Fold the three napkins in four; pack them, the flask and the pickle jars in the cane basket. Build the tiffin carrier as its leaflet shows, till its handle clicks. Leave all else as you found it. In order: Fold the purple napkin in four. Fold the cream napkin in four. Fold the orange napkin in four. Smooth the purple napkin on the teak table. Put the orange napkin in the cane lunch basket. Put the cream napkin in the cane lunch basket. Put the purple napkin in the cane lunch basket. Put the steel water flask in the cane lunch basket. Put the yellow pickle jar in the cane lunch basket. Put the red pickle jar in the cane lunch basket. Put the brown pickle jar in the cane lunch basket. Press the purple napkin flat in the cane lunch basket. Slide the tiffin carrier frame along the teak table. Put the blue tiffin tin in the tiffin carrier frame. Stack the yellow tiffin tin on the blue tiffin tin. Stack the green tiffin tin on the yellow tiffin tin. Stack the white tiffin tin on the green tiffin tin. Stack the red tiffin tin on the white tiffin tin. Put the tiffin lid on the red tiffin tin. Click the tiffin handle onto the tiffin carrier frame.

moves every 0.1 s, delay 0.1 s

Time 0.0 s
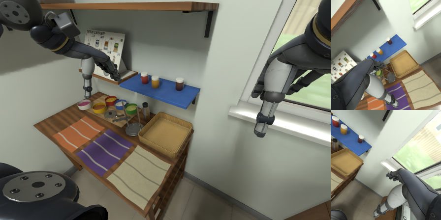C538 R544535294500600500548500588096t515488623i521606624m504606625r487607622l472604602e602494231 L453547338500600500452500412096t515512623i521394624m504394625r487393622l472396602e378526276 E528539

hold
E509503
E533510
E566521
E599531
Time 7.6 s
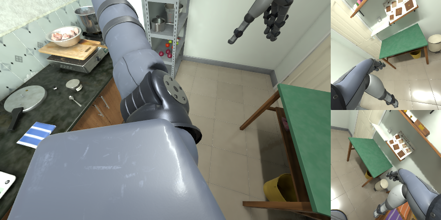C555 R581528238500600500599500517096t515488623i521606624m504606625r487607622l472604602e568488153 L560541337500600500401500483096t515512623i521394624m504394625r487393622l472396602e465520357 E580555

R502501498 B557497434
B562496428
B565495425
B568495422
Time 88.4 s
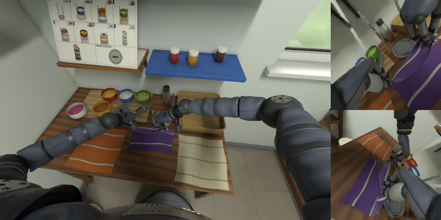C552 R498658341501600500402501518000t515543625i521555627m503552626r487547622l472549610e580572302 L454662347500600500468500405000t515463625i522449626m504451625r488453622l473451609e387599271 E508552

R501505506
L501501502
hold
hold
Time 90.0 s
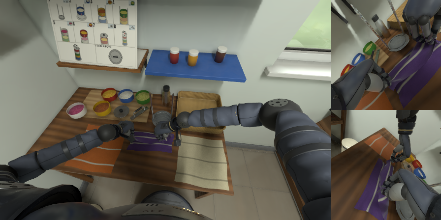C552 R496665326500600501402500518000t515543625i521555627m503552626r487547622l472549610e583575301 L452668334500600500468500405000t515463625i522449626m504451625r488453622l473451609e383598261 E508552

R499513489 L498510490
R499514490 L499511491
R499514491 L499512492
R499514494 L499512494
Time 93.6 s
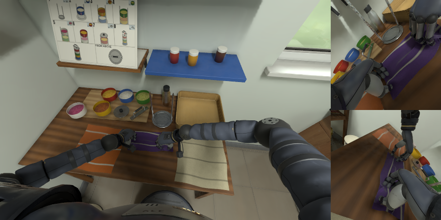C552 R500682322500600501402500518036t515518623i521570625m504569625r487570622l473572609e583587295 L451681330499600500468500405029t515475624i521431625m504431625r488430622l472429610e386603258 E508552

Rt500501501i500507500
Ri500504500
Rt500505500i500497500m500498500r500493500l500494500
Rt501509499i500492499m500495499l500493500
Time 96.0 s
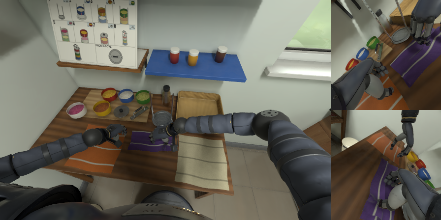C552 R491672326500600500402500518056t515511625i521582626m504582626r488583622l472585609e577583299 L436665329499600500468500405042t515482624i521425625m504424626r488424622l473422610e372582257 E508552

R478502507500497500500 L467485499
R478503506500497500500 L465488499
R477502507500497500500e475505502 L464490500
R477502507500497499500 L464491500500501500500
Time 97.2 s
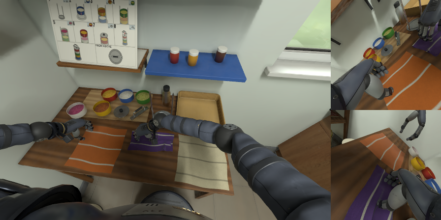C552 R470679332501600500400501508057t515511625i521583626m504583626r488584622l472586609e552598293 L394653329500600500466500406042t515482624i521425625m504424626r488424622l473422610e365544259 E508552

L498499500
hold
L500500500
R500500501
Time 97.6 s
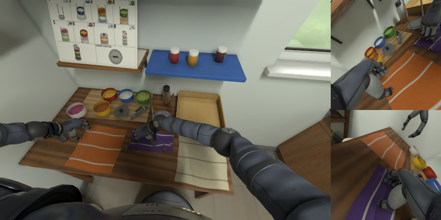C552 R470680332501600500400501508057t515511625i521583626m504583626r488584622l472586609e552598292 L392653329500600500466500406042t515482624i521425625m504424626r488424622l473422610e365544259 E508552

R500502501
R500502500
R500503499
R500503499
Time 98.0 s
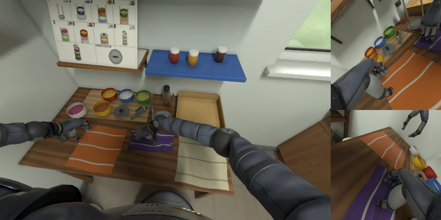C552 R470681332501600500400501508057t515511625i521583626m504583626r488584622l472586609e552599292 L392653329500600500466500406042t515482624i521425625m504424626r488424622l473422610e365544259 E508552

R500503500
R500504500
Rm500501500
R501504500t500505500i500495500m500495500r500495500l500494500
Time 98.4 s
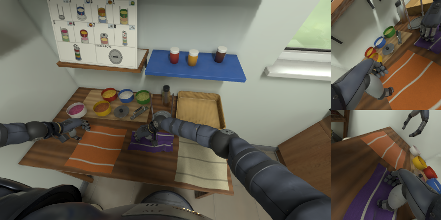C552 R469682333501600500400501508057t515511625i521582625m504582625r488584622l472586609e551599292 L392653329500600500466500406042t515482624i521425625m504424626r488424622l473422610e365544259 E508552

hold
Ri500495500l500494500
Rt500504500i500495500m500495500r500495500l500494500
Rt500504500i500495500m500495500r500494500l500494500
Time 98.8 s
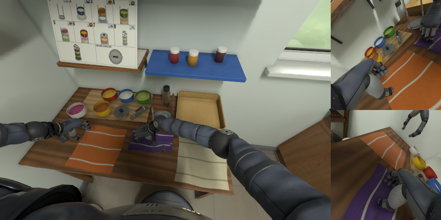C552 R469682333500600500400500508049t515514625i521579625m504577625r488578622l472579609e551599292 L392653329500600500466500406042t515482624i521425625m504424626r488424622l473422610e365544259 E508552

Rt500504500i500495500l500494500
Rt500505500i500495500m500496500r500494499l500494500
Rt500505500i500495500m500496500r500494499l500494500
Rt500505500i500495500m500496500r500494500l500495500
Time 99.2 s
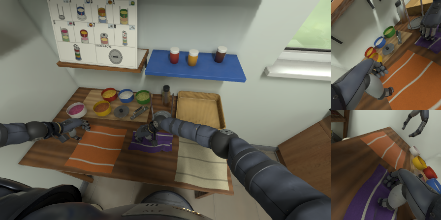C552 R469682333500600500400500508042t515517625i521575626m504572625r488571621l472571609e551599292 L392653329500600500466500406042t515482624i521425625m504424626r488424622l473422610e365544259 E508552

Rt500506500i500494500m500496501r500496500l500495500
Rt500506500i500494500m500496501r500496500l500495500
Rt500507500i500494500m500495500r500495500l500495500
Rt500507500i500494500m500494500r500495500l501495500
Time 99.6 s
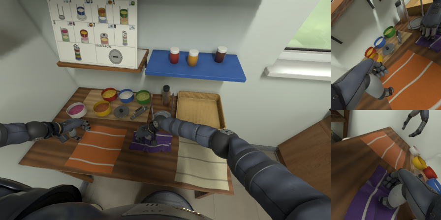C552 R469682333501600500400501508031t515522625i521569626m504567626r488565621l472565609e551599292 L392653329500600500466500406042t515482624i521425625m504424626r488424622l473422610e365544259 E508552

Rt500507500i500494500m500494500r500495500l501495500
Rt500508500i500494500m500495500r500495500l500495500
Rt500508500i500494500m500494500r500495500l500495500
Rt501508499i500493500m500495500r500495500l500495500
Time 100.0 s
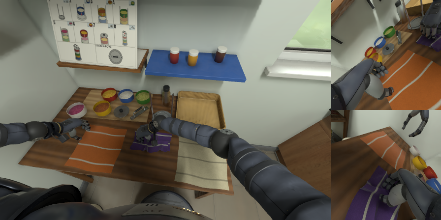C552 R469682333501600500400501508018t514528625i521563626m504560626r488559622l472559609e550599292 L392653329500600500466500406042t515482624i521425625m504424626r488424622l473422610e365544259 E508552

Rt501509499i500493500m500495500r500495500l500495500
R502504499t501508499i500493499m500494499r500495500l500495500
Rt500506500i500493500m500494500r500495500l500495500
Rt500505500i500493500m500495500r500495500l500495500
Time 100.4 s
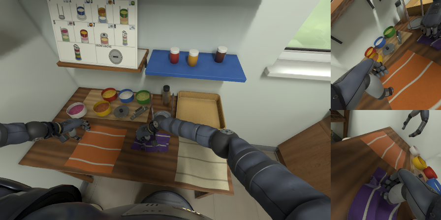C552 R469682333501600500400501508004t515536625i521555626m504553625r488553622l472552609e551599292 L392653329500600500466500406042t515482624i521425625m504424626r488424622l473422610e365544259 E508552

Rt500506499i500493499m500495500r500495500
Rt500508500i500492498m500494500r500495500
R502505500t500508498m500498499
Rt501515495i499491497m500496498
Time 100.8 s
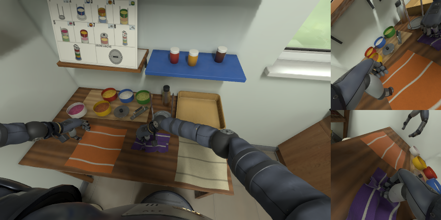C552 R469681333501600500400501508002t515535627i522553626m504551627r488547622l472549609e551599292 L392653330500600500466500406042t515482624i521425625m504424626r488424622l473422610e365544259 E508552

R503505500t502522492i498487495m500494497
hold
R502504500
Ri499487495
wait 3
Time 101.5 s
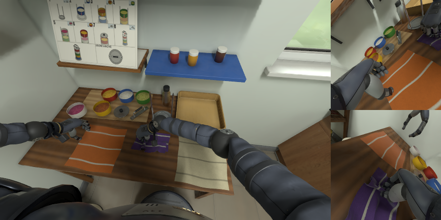C552 R469682333501600500400501508001t515536626i522552626m503550626r488547622l472549609e551599292 L392653329500600500466500406042t515482624i521425625m504424626r488424622l473422610e365544259 E508552

hold
hold
R502503499
hold
R502504500
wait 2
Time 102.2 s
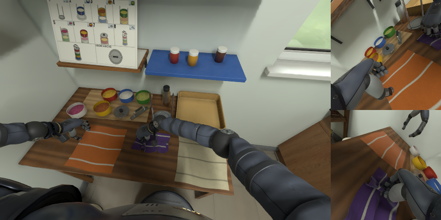C552 R469682333501600500400501508001t515536626i522552626m503550626r488547622l472549609e551599292 L392653329500600500466500406042t515482624i521425625m504424626r488424622l473422610e365544259 E508552

hold
hold
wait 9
R502495500
R503488500e510501500
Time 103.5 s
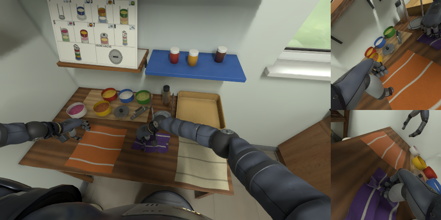C552 R469681333501600500400501508000t515536626i522552626m503550626r488547622l472549609e552599292 L392653329500600500466500406042t515482624i521425625m504424626r488424622l473422610e365544259 E508552

R503483500
R503480499
R502475499500500501500
R502474500
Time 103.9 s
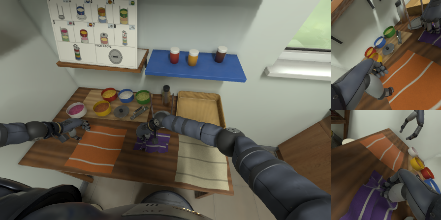C552 R470673332501600500400501508000t515536626i522552626m503551626r488547622l472549609e558597294 L392653329500600500466500406042t515482624i521425625m504424626r488424622l473422610e365544259 E508552

R498474499
R494474499
R491473498
R491473498e500485509
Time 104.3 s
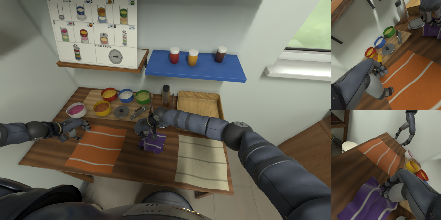C552 R469662332500600500400500509000t515536626i522551626m503551626r488547622l472549609e560592297 L392653329500600500466500406042t515482624i521425625m504424626r488424622l473422610e365544259 E508552

R491473497e499484509
R491474497e498486508
R491475498
R492475498
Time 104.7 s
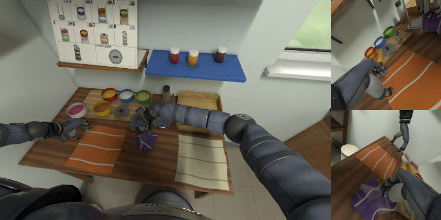C552 R465650331500600500400500508000t515536626i522551626m503551626r488547622l472549609e560586300 L392653329500600500466500406042t515482624i521425625m504424626r488424622l473422610e365544259 E508552

R492477498
R493479498
R494481499
R495483499
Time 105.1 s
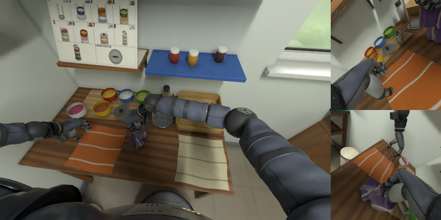C552 R462641330500600500400500508000t515536626i522551626m503551626r488547622l472549609e559581302 L392653329500600500466500406042t515482624i521425625m504424626r488424622l473422610e365544259 E508552

R497491499
hold
R500500500
hold
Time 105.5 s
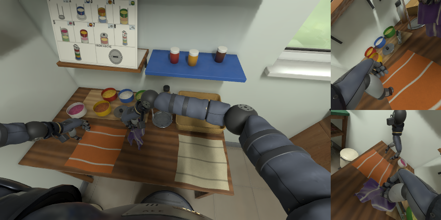C552 R461637330500600500400500508000t515536626i522551626m503551626r488547622l472549609e558580303 L392653329500600500466500406042t515482624i521425625m504424626r488424622l473422610e365544259 E508552

hold
hold
hold
hold
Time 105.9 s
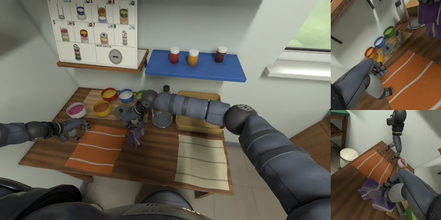C552 R461637330500600500400500508000t515536626i522551626m503551626r488547622l472549609e558580303 L392653329500600500466500406042t515482624i521425625m504424626r488424622l473422610e365544259 E508552

hold
hold
hold
hold
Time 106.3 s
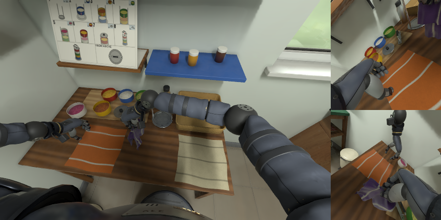C552 R460637330500600500400500508000t515536626i522551626m503551626r488547622l472549609e558580303 L392653329500600500466500406042t515482624i521425625m504424626r488424622l473422610e365544259 E508552

hold
hold
hold
hold
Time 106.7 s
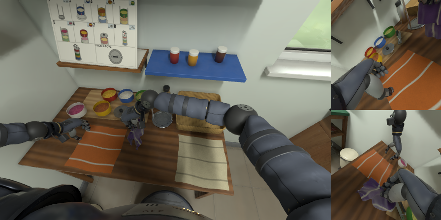C552 R461637330500600500400500508000t515536626i522551626m503551626r488547622l472549609e558580303 L392653329500600500466500406042t515482624i521425625m504424626r488424622l473422610e365544259 E508552

hold
hold
hold
hold
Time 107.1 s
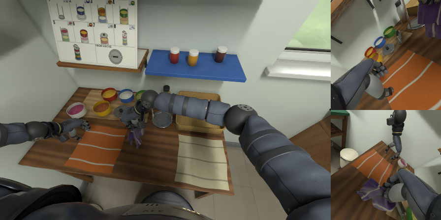C552 R461637330500600500400500508000t515536626i522551626m503551626r488547622l472549609e558580303 L392653329500600500466500406042t515482624i521425625m504424626r488424622l473422610e365544259 E508552

hold
hold
R498505498
R497510497
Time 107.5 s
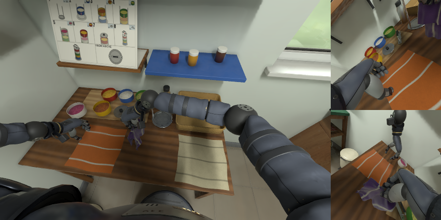C552 R460638330500600500400500508000t515536626i522551626m503551626r488547622l472549609e558581302 L392653329500600500466500406042t515482624i521425625m504424626r488424622l473422610e365544259 E508552

R499513496
R503513497
R509514498
R513515498
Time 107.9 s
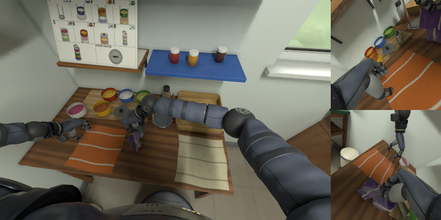C552 R461644329500600500400500508000t515536626i522551626m503551626r488547622l472549609e559584301 L393653329500600500466500406042t515482624i521425625m504424626r488424622l473422610e365544259 E508552

R514516498e511505497
R514516499
R514516499
R514517499
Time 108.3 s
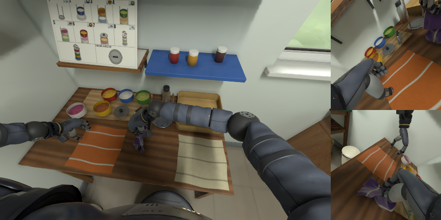C552 R467651328500600500400500509000t515536626i522551626m503551626r488547622l472549609e564587299 L392653329500600500466500406042t515482624i521425625m504424626r488424622l473422610e365544259 E508552

R513516499
R514516499
R512515498
R511514499
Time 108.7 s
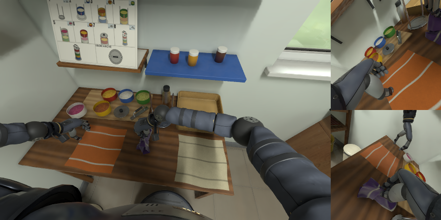C552 R473658327500600500400500508000t515536626i522551626m503551626r488547622l472549609e567590297 L392653329500600500466500406042t515482624i521425625m504424626r488424622l473422610e365544259 E508552

R510512500
R508511499
R505506499
hold
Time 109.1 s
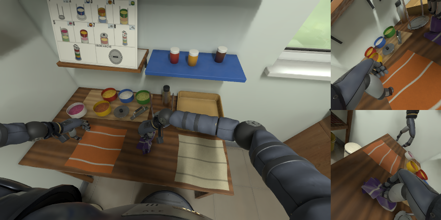C552 R476663327500600500400500508000t515536626i522551626m503551626r488547622l472549609e569592295 L392653329500600500466500406042t515482624i521425625m504424626r488424622l473422610e365544259 E508552

hold
hold
R500500500
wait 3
R505500500
R510500499
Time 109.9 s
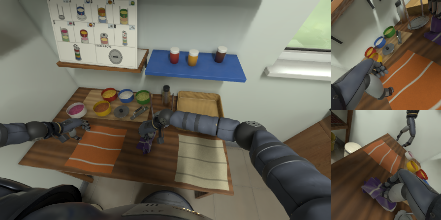C552 R477663327500600500400500508000t515536626i522551626m503551626r488547622l472549609e570593295 L392653329500600500466500406042t515482624i521425625m504424626r488424622l473422610e365544259 E508552

R514501499
R516501499
R517501499
R518501498e516497498
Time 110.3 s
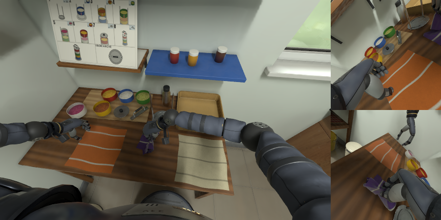C552 R484663327500600500400500508000t515536626i522551626m503551626r488547622l472549609e576593294 L392653329500600500466500406042t515482624i521425625m504424626r488424622l473422610e365544259 E508552

R518501498e516497497
R518501499e515498496
R517501499e514499496
R516501498e513499496
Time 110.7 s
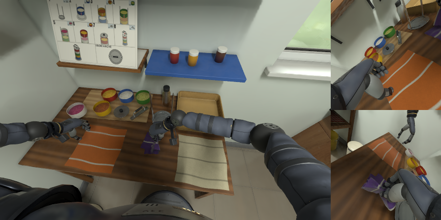C552 R491663326500600500400500508000t515536626i522551626m503551626r488547622l472549609e583592292 L392653329500600500466500406042t515482624i521425625m504424626r488424622l473422610e365544259 E508552

R514501499e512499496
R512501499e510499496
R507500499e506499498
hold
